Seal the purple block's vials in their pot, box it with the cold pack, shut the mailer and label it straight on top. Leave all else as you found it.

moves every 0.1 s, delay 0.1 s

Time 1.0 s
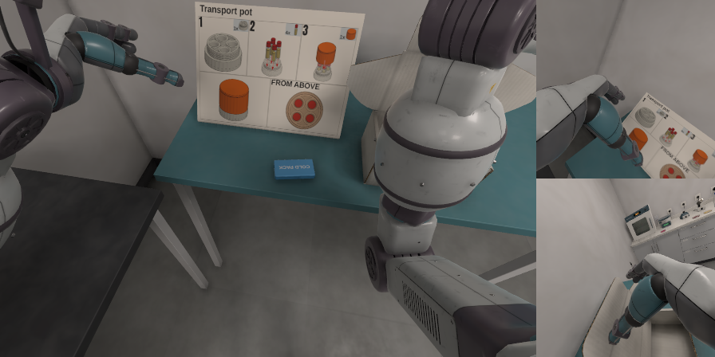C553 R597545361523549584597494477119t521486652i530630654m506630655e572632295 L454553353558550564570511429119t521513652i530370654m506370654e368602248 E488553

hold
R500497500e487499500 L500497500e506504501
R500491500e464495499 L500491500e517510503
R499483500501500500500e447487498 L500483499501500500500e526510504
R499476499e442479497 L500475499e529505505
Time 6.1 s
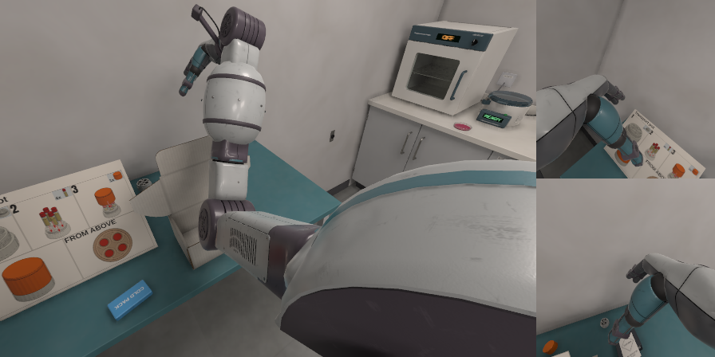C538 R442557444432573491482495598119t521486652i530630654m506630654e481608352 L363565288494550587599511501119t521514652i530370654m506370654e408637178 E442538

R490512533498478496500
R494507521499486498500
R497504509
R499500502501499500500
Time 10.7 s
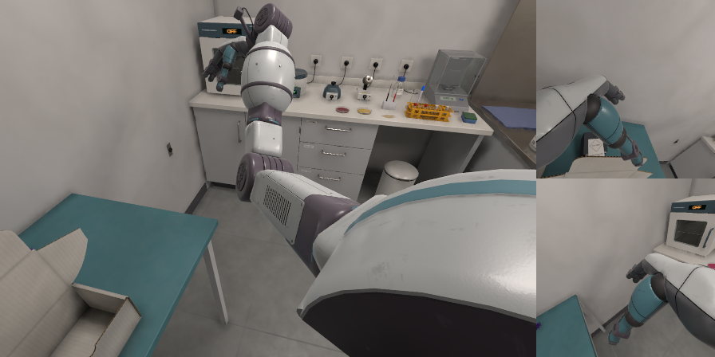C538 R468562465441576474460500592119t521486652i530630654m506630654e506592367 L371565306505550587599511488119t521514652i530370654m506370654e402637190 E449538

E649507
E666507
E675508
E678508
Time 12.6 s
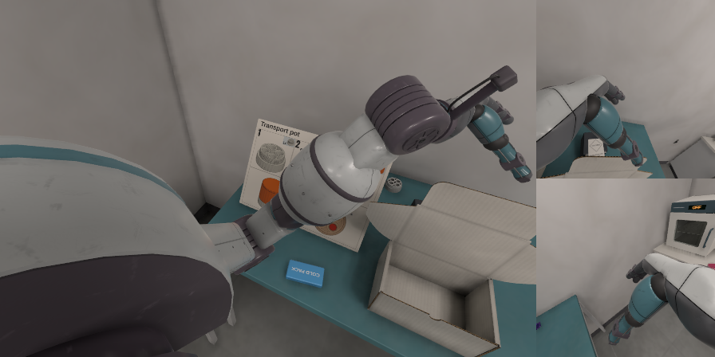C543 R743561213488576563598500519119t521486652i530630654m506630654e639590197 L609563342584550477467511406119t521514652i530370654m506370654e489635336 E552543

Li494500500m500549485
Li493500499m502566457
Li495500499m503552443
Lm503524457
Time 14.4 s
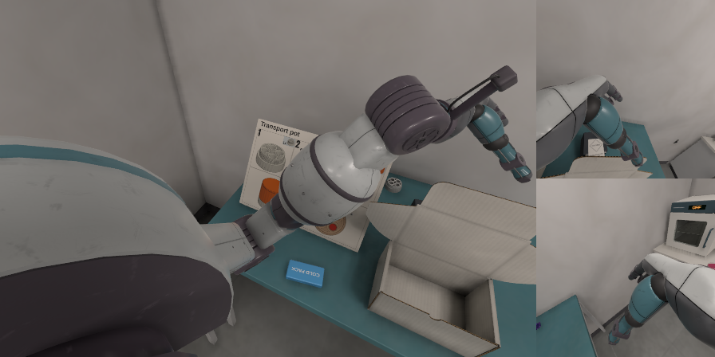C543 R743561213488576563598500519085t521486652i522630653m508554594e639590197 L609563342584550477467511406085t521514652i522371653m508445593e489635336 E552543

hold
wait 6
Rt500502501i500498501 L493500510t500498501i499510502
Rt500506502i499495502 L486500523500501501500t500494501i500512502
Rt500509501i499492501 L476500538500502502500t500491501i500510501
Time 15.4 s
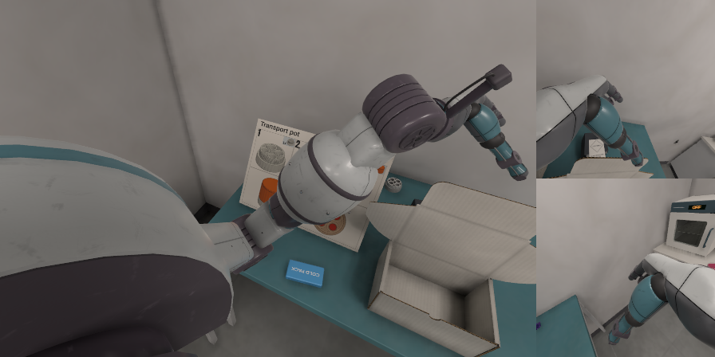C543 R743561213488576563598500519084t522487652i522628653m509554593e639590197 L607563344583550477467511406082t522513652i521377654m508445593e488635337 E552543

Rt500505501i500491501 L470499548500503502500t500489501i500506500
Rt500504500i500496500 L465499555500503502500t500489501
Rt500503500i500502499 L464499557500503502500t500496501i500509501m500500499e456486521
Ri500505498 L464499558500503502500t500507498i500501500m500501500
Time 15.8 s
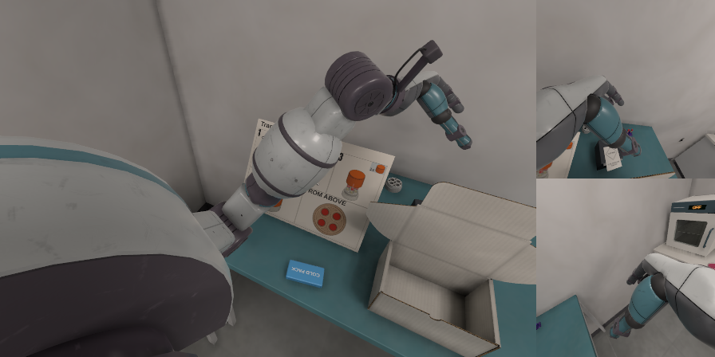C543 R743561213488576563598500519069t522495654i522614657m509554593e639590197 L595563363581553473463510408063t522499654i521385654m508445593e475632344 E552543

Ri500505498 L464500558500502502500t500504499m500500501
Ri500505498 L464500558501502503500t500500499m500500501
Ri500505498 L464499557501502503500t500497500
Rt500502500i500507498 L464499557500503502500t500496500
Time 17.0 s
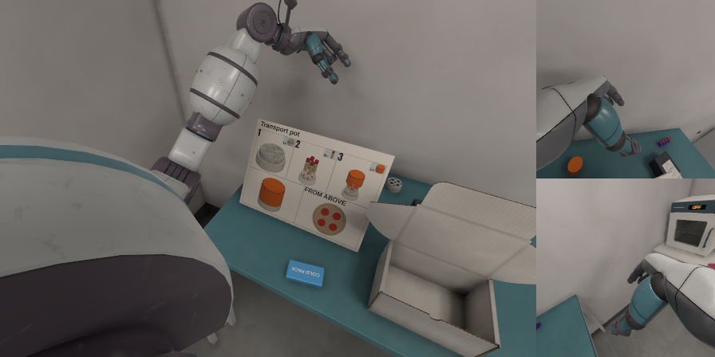C543 R743561213488576563598500519064t521501654i521617655m509554593e639590197 L550563433572560465452507413062t522498653i522386655m508446593e443610362 E552543

Ri500502499 L466519554501503503500
L471533547501502503500
L477545538501502504500
L485557526501503504500
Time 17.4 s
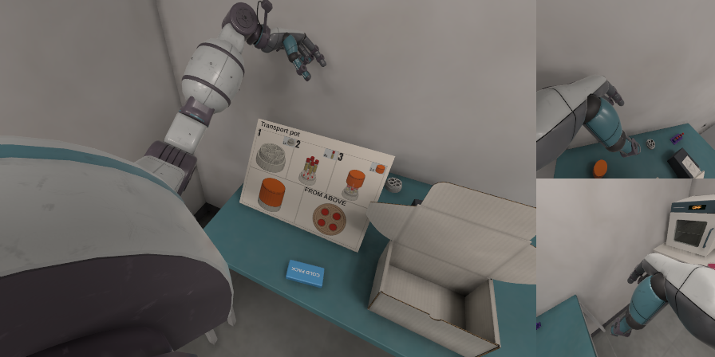C543 R743561213488576563598500519068t521498654i521618655m509554593e639590197 L537572453567563462447505415062t522498653i522386655m508446593e442601367 E552543

L490563517501503503500
L495566510501502503500
L496567506500502503500
L498566505500502503500
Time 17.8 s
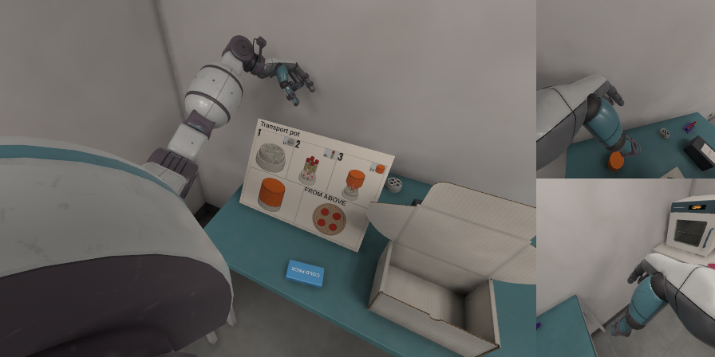C543 R743561213488576563598500519068t521498654i521618655m509554593e639590197 L533601460562567459443503418062t522498653i522386655m508446593e442607364 E552543

L498568505501503503500
L498567505501503503500
L498567505501502503500
L498563504500502503500
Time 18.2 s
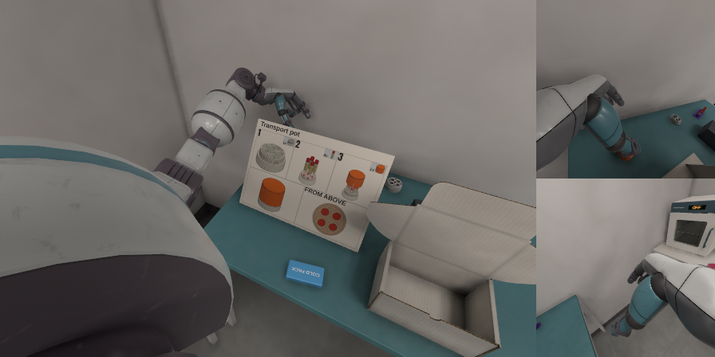C543 R743561213488576563598500519068t521498654i521618655m509554593e639590197 L531628462558569457440501420062t522498653i522386655m508446593e446612361 E552543

L498557504500502502500
L498543503501501502500
L499529502501501502500
L499515500
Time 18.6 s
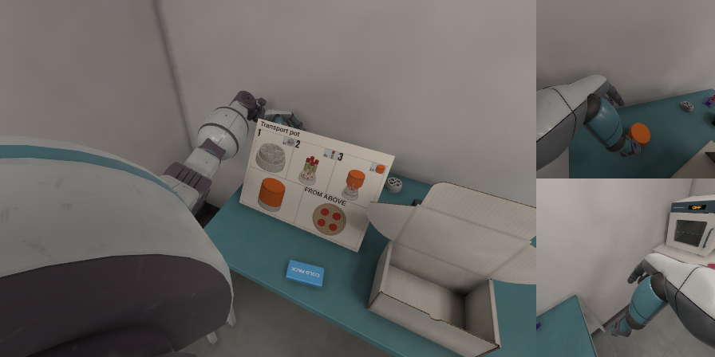C543 R743561213488577563598500519068t521498654i521618655m509554593e639590197 L531646463556570456438500422062t522498653i522386655m508446593e450613360 E552543

hold
L500500500
hold
hold
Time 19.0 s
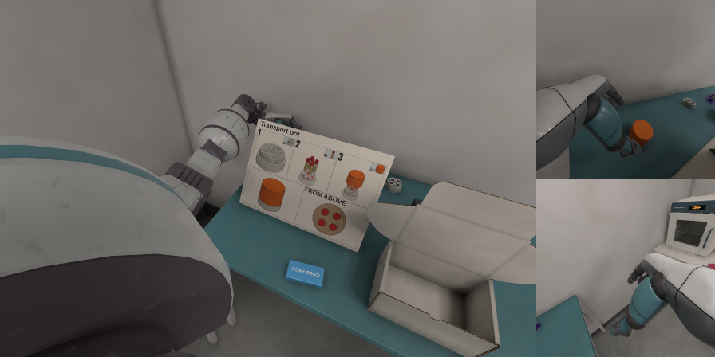C543 R743561213488576563598500519068t521498654i521618655m509554593e639590197 L531649463555571456437500422062t522498653i522386655m508446593e451613361 E552543

hold
L504507493t500497500i500504500
L509514486t500494500i500507500
L512520481t500491500i500505500
L513518482t500496500i500505500
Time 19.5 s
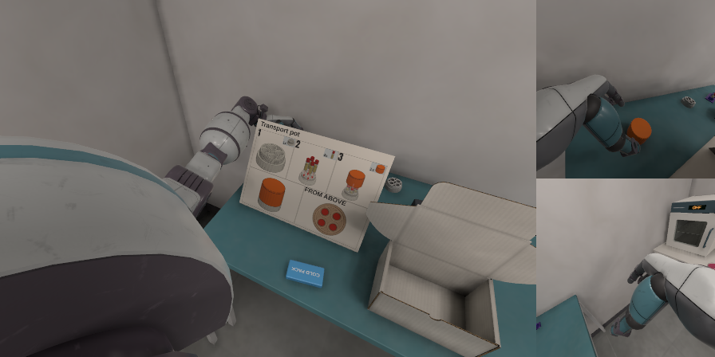C543 R743561213488576563598500519068t521498654i521618655m509554593e639590197 L532651461555571456437500422058t522496653i522389655m508446593e451616359 E552543

L512517485t500496500i500504500
L511515490i500504500
L509512492t500487500i501513500m500500497
L508510493t500499500i500501500m500500499
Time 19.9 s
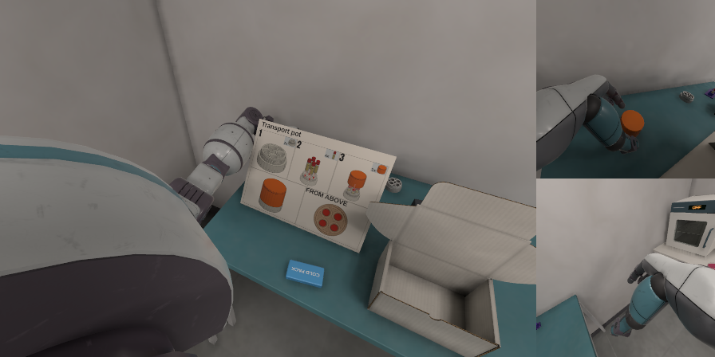C543 R743561213488576563598500519068t521498654i521618655m509554593e639590197 L537658455555571456438500422049t522490653i522395655m508446593e451621354 E552543

L505506496m500500501
Lt499505500i499494500
Lm500500501
hold
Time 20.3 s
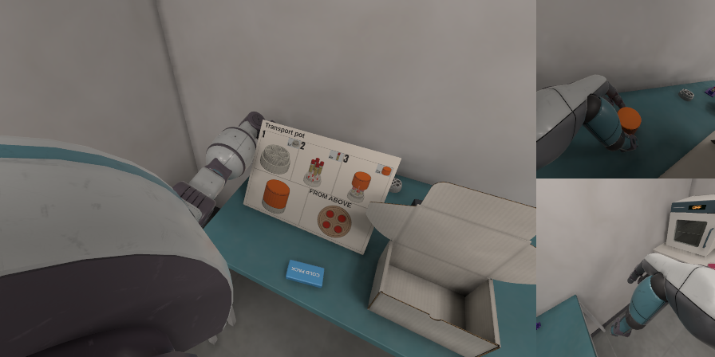C543 R743561213488576563598500519068t521498654i521618655m509554593e639590197 L539661453555571456437500422047t521488654i521396655m508446593e452623353 E552543

hold
L500500500t500496500i500503500
Li500504500
Lt500496500i500505500
Lt500496500i500505500
Lt500496500i500505500
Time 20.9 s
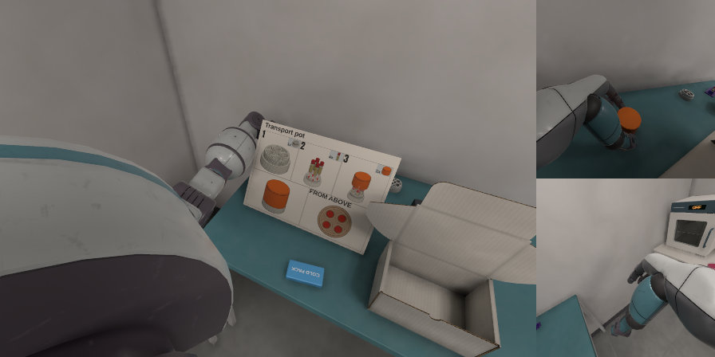C543 R743561213488576563598500519068t521498654i521618655m509554593e639590197 L539661453555571456437500422041t521484654i521400655m508446593e452623353 E552543

Lt500496500i500505500
Lt500496500i500505500
Lt500496500i500505500
Lt501496499i501505499
Lt501483497i502518497m500500497
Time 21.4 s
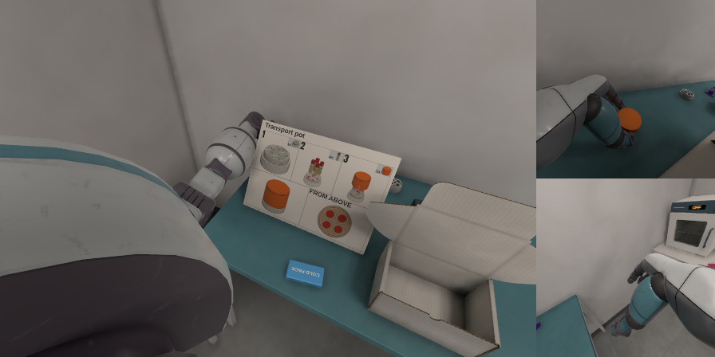C543 R743561213488576563598500519068t521498654i521618655m509554593e639590197 L539661453555571456437500422034t521480654i521406655m508446593e452623353 E552543

Lt502470494i504529493m500501496
Lt503466492i505533491m500500496
L496496502t503465491i505534490m500500496
L488490507t503465491m500500496
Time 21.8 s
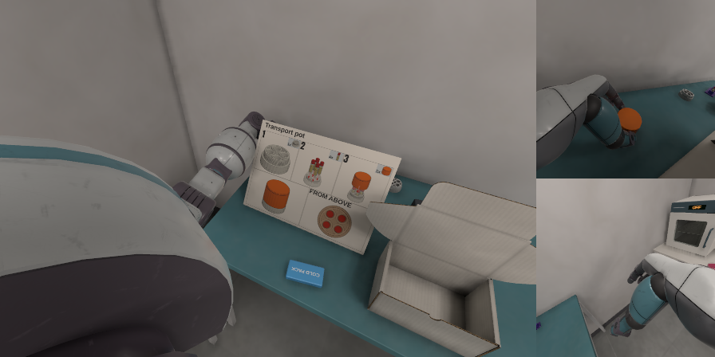C543 R743561213488576563598500519068t521498654i521618655m509554593e639590197 L539661453555571456437500422031t521479653i522408654m509446589e452623353 E552543

L482479512m500500496
L479468516m500500496
L480459517
L481452518m500500496
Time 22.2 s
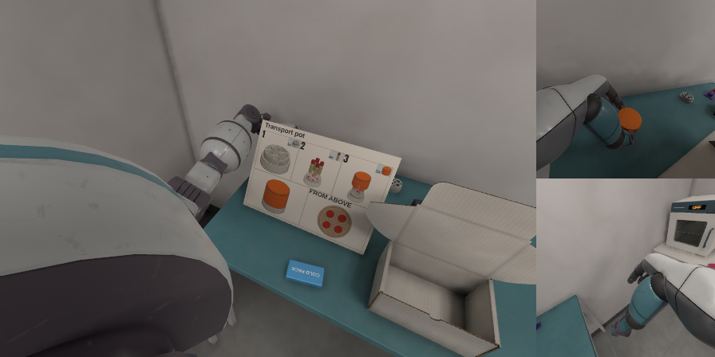C543 R743560213488576563598500519068t521498654i521618655m509554593e639590197 L533653457555571456438500422031t521478653i522408654m509446584e449619355 E552543

L485447513
L489441508
L493437502m500499498
L496434499
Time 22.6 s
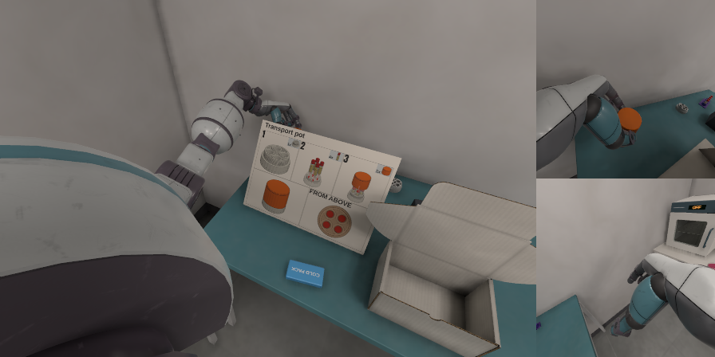C543 R743561213488576563598500519068t521498654i521618655m509554593e639590197 L527632463555571456438500422031t521478653i522408654m509446580e445611361 E552543

L498432494500500500500
L500432489
L502436481500499500500
L504440471499498500500
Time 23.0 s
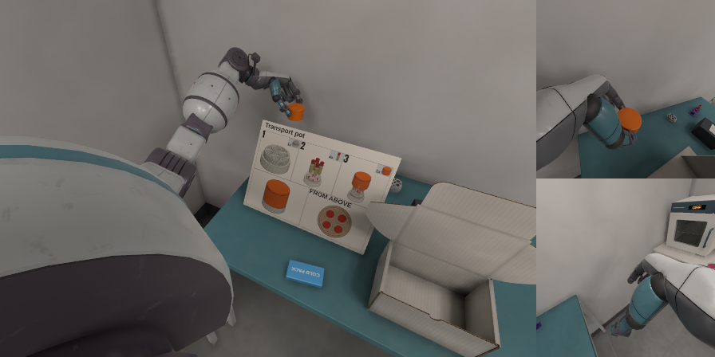C543 R743561213488576563598500519068t521498654i521618655m509554593e639590197 L526605460555571456438500422031t521478653i522408654m509445579e440604365 E552543

L507448460499496499500
L509456450499496499500
L510464444500495499500
L512470440500495500500
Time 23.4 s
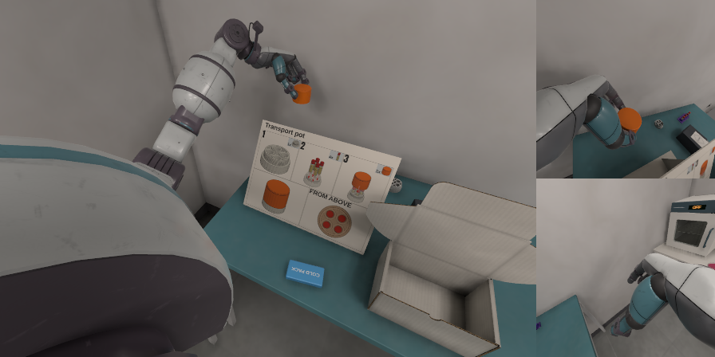C543 R743561213488576563598500519068t521498654i521618655m509554593e639590197 L529583445557571459442500418031t521478653i522408654m509445579e433605362 E552543

L513474438499495500500
L513475438499495500500
L516477438499495499500
L520482438499495499500
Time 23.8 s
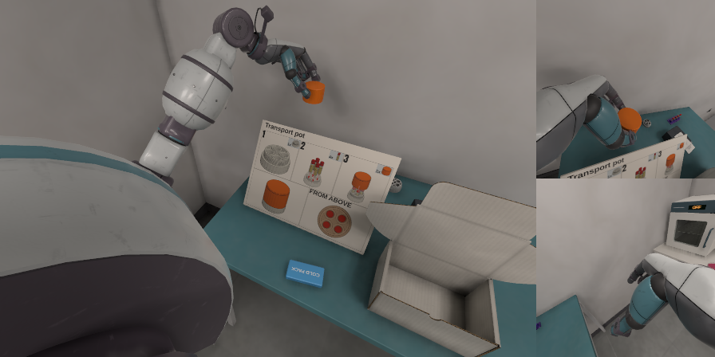C543 R743561213488576563598500519068t521498654i521618655m509554593e639590197 L534570418561572466450501413031t521478653i522408654m509445579e426610356 E552543

L527490439499495500500e506511494
L533498441499494500500
L538504446499495500500
L538508451499495500500
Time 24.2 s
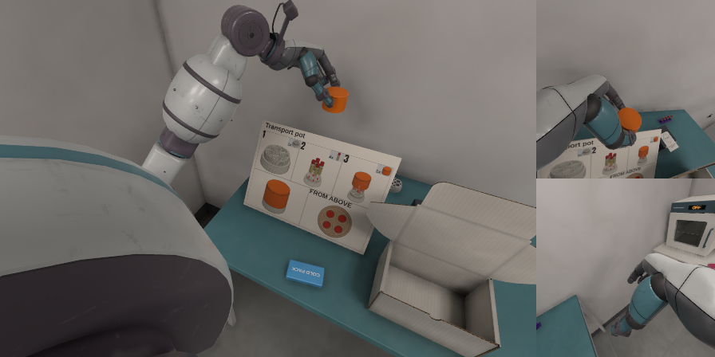C543 R743561213488576563598500519068t521498654i521618655m509554593e639590197 L546567394564571471458500409031t521478653i522408654m509445579e429615354 E552543

L533508461500496500500
L524506472
L514504484500499500500
L505502493
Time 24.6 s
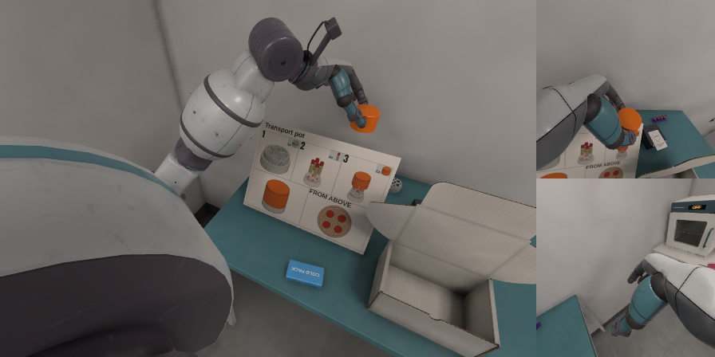C543 R743561213488577563598500519068t521498654i521618655m509554593e639590197 L558570380565571474462500407031t521478653i522408654m509445579e435616355 E552543

L501501498499500499500
hold
hold
hold
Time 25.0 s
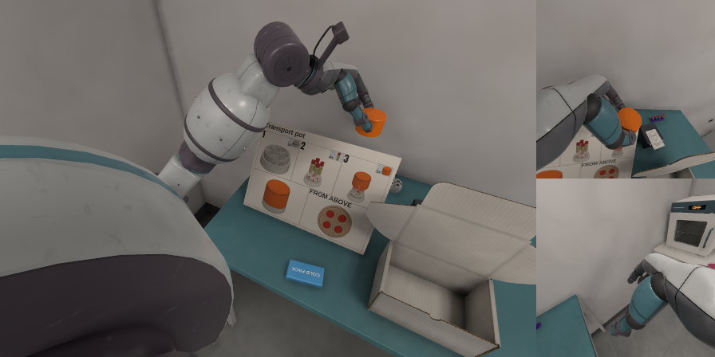C543 R743561213488576563598500519068t521498654i521618655m509554593e639590197 L559570378566570474463500407031t521478653i522408654m509445579e435617354 E552543

hold
B500499501
B499498503
B498496504
B497495505
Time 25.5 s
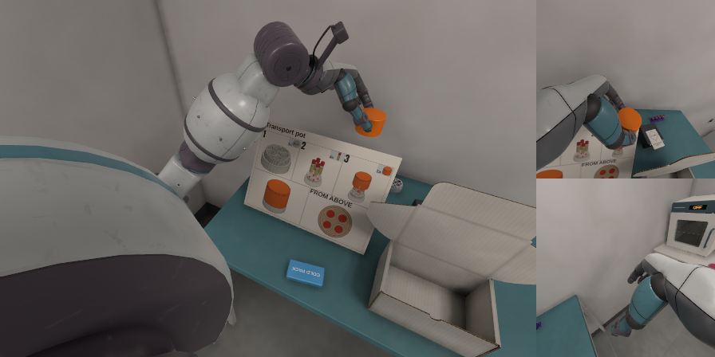C543 R743561213488576563598500519068t521498654i521618655m509554593e639590196 L559570378566570473463500407031t521478653i522408654m509445579e435617354 E552543

B497493506
B497492508
B496491510
B495490511
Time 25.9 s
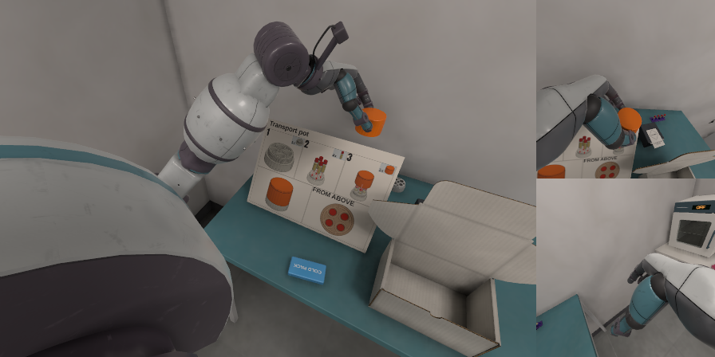C543 R743561213488576563598500519068t521498654i521618655m509554593e639590197 L559570378566570474463500407031t521478653i522408654m509445579e436617355 E552543

B495489512
B494487513
B493486515
B493485516
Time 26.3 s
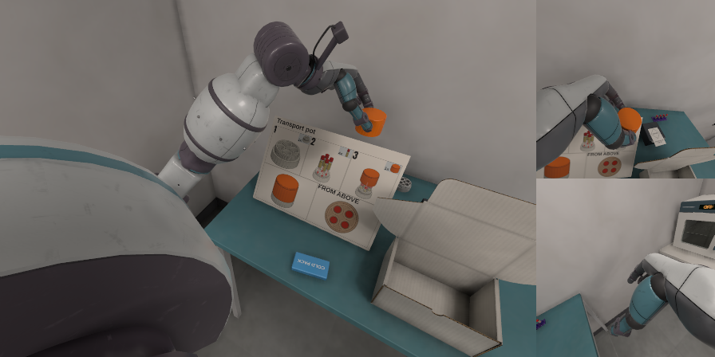C543 R743560213488577563598500519068t521498654i521618655m509554593e639590197 L559570378566570473463500407031t521478653i522408654m509445579e436617355 E552543

B493484517
B492482518
B491481520
B491480521
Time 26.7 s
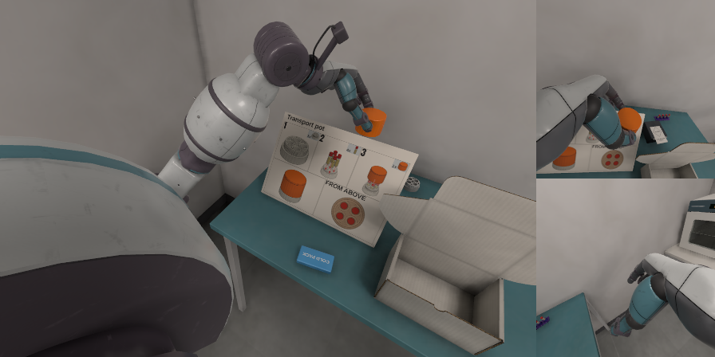C543 R743561213488577563598500519068t521498654i521618655m509554593e639590196 L559570378566570473463500407031t521478653i522408654m509445579e436617355 E552543

B491479522
B490477523
B489476525
B489475526
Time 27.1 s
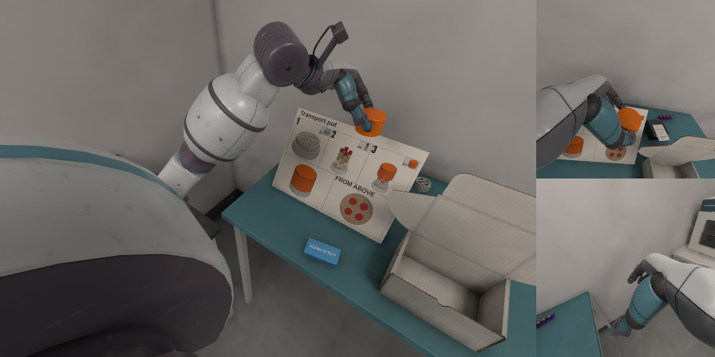C543 R743561213488577563598500519068t521498654i521618655m509554593e639590197 L559570378566570473463500407031t521478653i522408654m509445579e436617355 E552543

B489474527
B488473528
B488472529
B487471530
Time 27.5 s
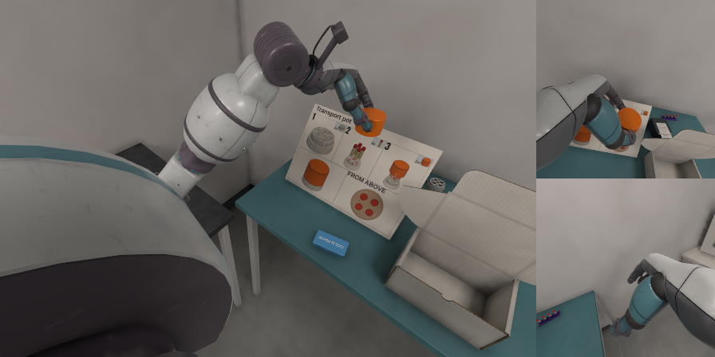C543 R743561213488577563598500519068t521498654i521618655m509554593e639590197 L559570378566570473463500407031t521478653i522408654m509445579e436617356 E552543

B487470531
B486469532
B486468533
B486467534
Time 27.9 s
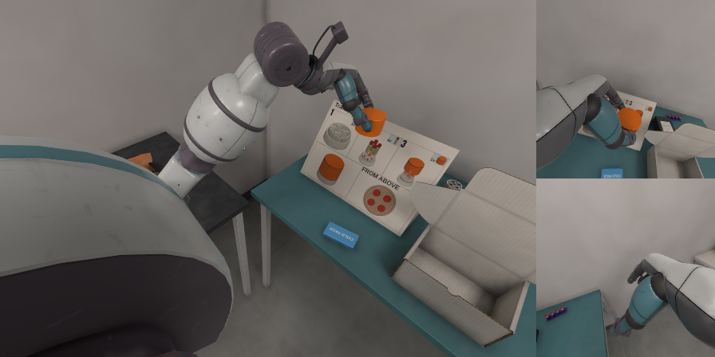C543 R743561213488577563598500519068t521498654i521618655m509554593e639590197 L559570378566570473463500407031t521478653i522408654m509445579e435617354 E552543

B486466535
B485465536
B484464537
B484463538
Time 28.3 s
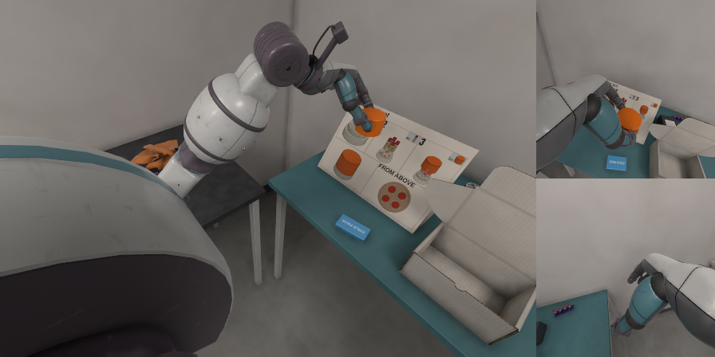C543 R743561213488577563598501519068t521498654i521618655m509554593e639590197 L559570378566570473463500407031t521478653i522408654m509445579e435617354 E552543

B484463538
B484462539
B484461540
B483461541
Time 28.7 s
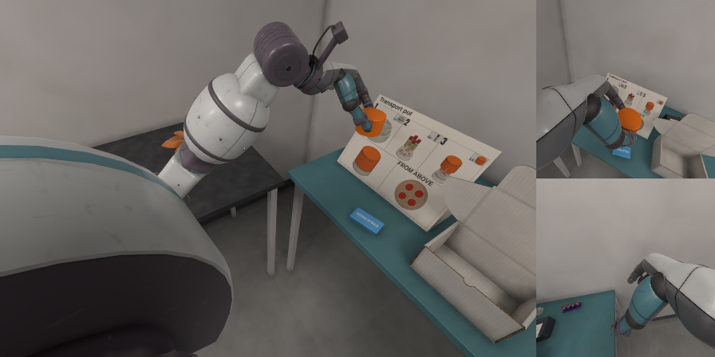C543 R743561213488577563598500519068t521498654i521618655m509554593e639590197 L559570378566570473463500407031t521478653i522408654m509445579e437617357 E552543

B483460541
B482459542
B482458543
B482458543
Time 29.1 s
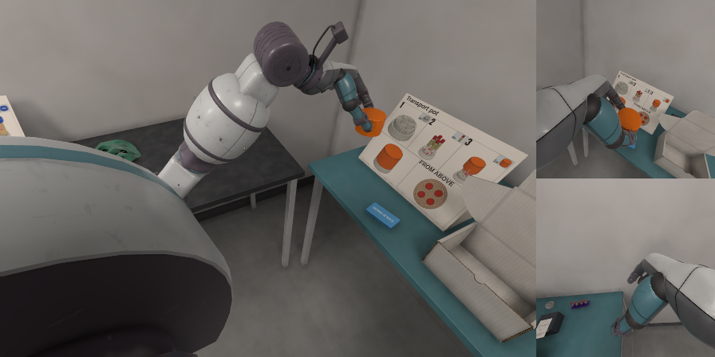C543 R743560213488577563598500519068t521498654i521618655m509554593e639590197 L559570378566570473463500407031t521478653i522408654m509445579e437617357 E552543

B483458544
B482458544
B482457545
B481456545
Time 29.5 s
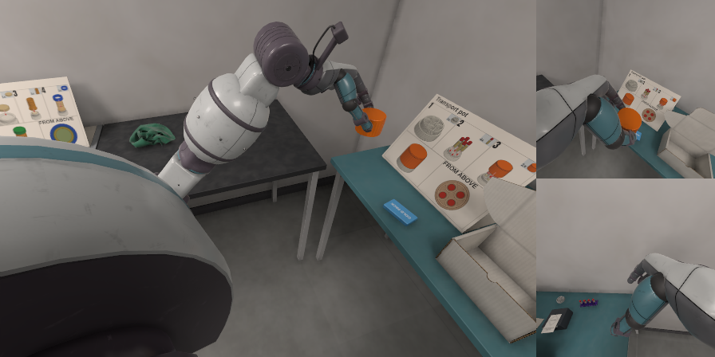C543 R743561213488577563598501519068t521498654i521618655m509554593e638590197 L559570378566570473463500407031t521478653i522408654m509445579e437617357 E552543

B482456545
B481456545
B481455546
B481455547
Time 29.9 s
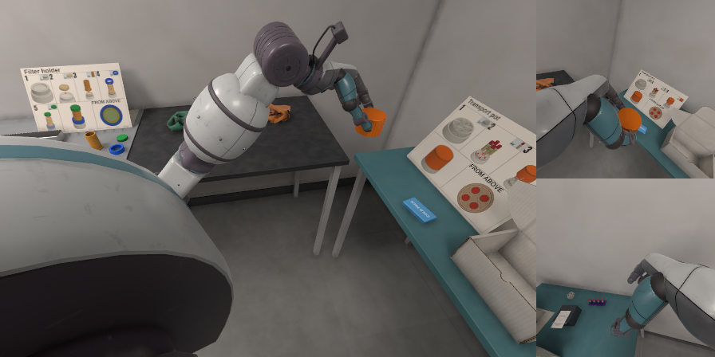C543 R743561213488577563598500519068t521498654i521618655m509554593e639590197 L559570378566570474463500407031t521478653i522408654m509445579e437617357 E552543

B481455547
B481455546
B481454546
B481454547
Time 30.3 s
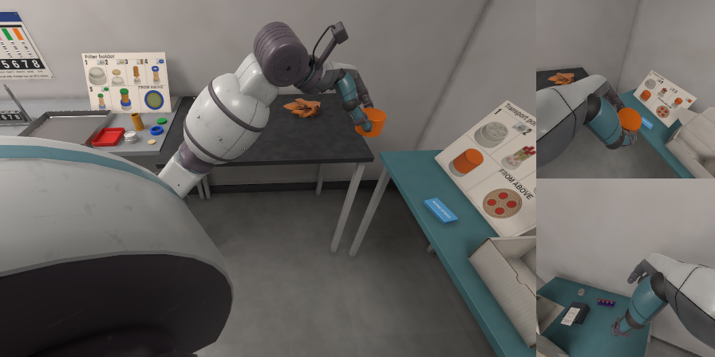C543 R743561213488577563598500519068t521498654i521618655m509554593e639590197 L559570378566570473463500407031t521478653i522408654m509445579e437617357 E552543

B481454547
B481455547
B481455547
B481455547
